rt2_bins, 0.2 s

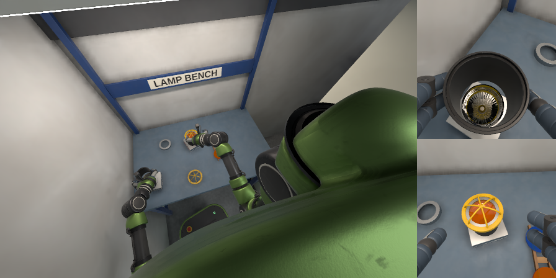R 542 -200 232, 72 -9 -69, -13 -99 0, 92, tips 0 -55 145, 12 54 146, -12 54 146. L 477 162 173, 74 15 -66, 19 -98 0, 75, tips 0 46 145, 12 -46 147, -12 -46 146. Base. Camera 92 -34 953, 46 -26 -85, -49 -87 0

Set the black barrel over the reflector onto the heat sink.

0 128 128 128 128 128 128 69 128 128 128 128 128 128 128 128 128 128 129 124 127 128 128 134 128 128 128 128 128 128 128 128 128 128 128 128
